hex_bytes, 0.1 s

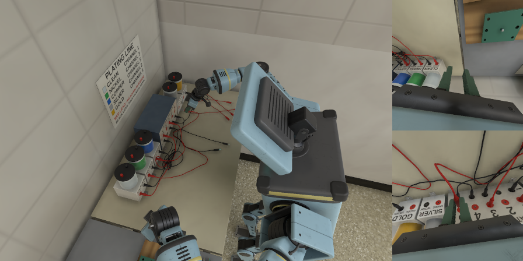R -47 990 991, -42 91 8, -19 -1 -98, 11. L -160 888 286, -35 90 25, -58 0 -82, 26. Base. Camera 1109, 1 77 64, 100 -1 0

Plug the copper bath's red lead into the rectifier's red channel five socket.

7EE7FF8678137FE82EFFF800800800800800800C41800800800
